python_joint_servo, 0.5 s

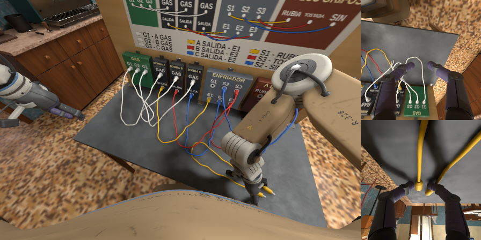R joints 90 2 -138 130 -69 -2 -121, 140 -303 16, -24 -49 -84, 90 -44 0, 27, tips 0 -22 146, 0 21 147. L joints 142 61 -123 130 -78 16 55, 340 363 241, 21 -4 -98, 17 99 0, 27, tips 0 22 146, 0 -22 146. Torso joints 527. Base. Head 0 54. Camera 92 3 566, 58 0 -81, 0 -100 0
right.servo_j([1.576, 0.040, -2.405, 2.277, -1.208, -0.033, -2.114])
right.gripper.move(0.027)
right.move_thumb(0.000, -0.022, 0.146)
right.move_index(0.000, 0.021, 0.147)
left.servo_j([2.481, 1.071, -2.153, 2.262, -1.364, 0.276, 0.962])
left.gripper.move(0.027)
left.move_thumb(0.000, 0.022, 0.146)
left.move_index(0.000, -0.022, 0.146)
torso.move(0.527)
base.move(0.000, 0.000, 0.000)
head.move(-0.001, 0.944)

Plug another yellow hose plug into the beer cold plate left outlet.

right.servo_j([1.563, 0.041, -2.414, 2.289, -1.208, -0.052, -2.098])
right.gripper.move(0.012)
right.move_thumb(0.000, -0.015, 0.146)
right.move_index(0.000, 0.013, 0.146)
left.servo_j([2.482, 1.070, -2.153, 2.261, -1.364, 0.276, 0.962])
head.move(-0.002, 0.942)
